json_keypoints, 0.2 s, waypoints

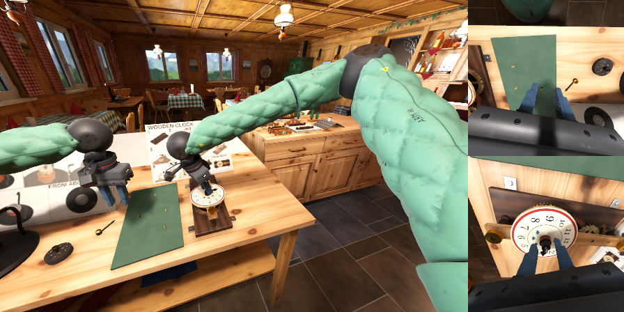R 652 45 106, 19 -28 -94, 83 56 0, 33. L 562 304 150, 0 0 -100, 2 100 0, 32. Base. Camera 153 -5 495, 89 -10 -45, -10 -99 0
{"right": {"points": [630.0, 78.2, 218.9, 630.5, 30.3, 105.7, 674.2, 60.1, 105.7]}, "left": {"points": [561.6, 303.9, 269.5, 562.3, 330.1, 149.6, 561.4, 277.9, 149.5]}, "base": [0.0, 0.0, 0.000]}

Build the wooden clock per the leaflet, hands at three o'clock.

{"right": {"points": [630.0, 76.9, 235.4, 630.5, 29.1, 122.2, 674.2, 58.9, 122.2]}, "left": {"points": [562.6, 314.6, 258.9, 563.5, 340.9, 138.9, 562.6, 288.8, 138.8]}}
